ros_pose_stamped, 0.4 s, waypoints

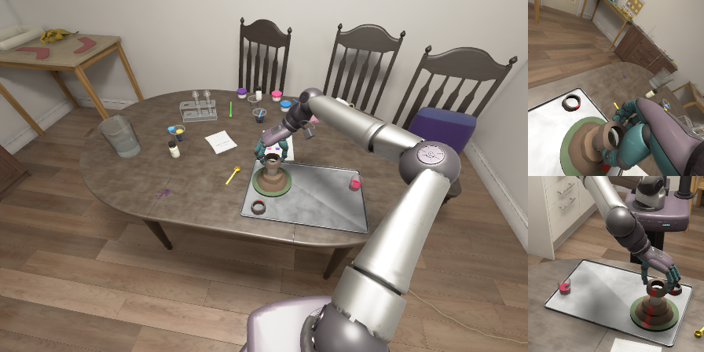R 597 74 133, -1 0 -100, -5 100 0, 54, tips 15 11 124, 21 79 125, 4 82 125, -13 75 121, -27 77 109. Camera 21 147 693, 66 -5 -75, -7 -100 0
pose: {position: {x: 0.5969, y: 0.0743, z: 0.1327}, orientation: {x: 0.027, y: -1.000, z: 0.001, w: 0.004}}
gripper: {position: 0.0541}
thumb: {thumb_x: 0.0152, thumb_y: 0.0115, thumb_z: 0.1245}
index: {index_x: 0.0215, index_y: 0.0792, index_z: 0.1253}
middle: {middle_x: 0.0040, middle_y: 0.0821, middle_z: 0.1253}
ring: {ring_x: -0.0128, ring_y: 0.0753, ring_z: 0.1212}
little: {little_x: -0.0274, little_y: 0.0767, little_z: 0.1093}

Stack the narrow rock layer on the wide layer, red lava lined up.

pose: {position: {x: 0.5954, y: 0.0732, z: 0.1194}, orientation: {x: 0.027, y: -1.000, z: 0.001, w: 0.004}}
gripper: {position: 0.0391}
thumb: {thumb_x: 0.0152, thumb_y: 0.0259, thumb_z: 0.1227}
index: {index_x: 0.0210, index_y: 0.0729, index_z: 0.1246}
middle: {middle_x: 0.0047, middle_y: 0.0743, middle_z: 0.1244}
ring: {ring_x: -0.0127, ring_y: 0.0745, ring_z: 0.1210}
little: {little_x: -0.0270, little_y: 0.0770, little_z: 0.1094}
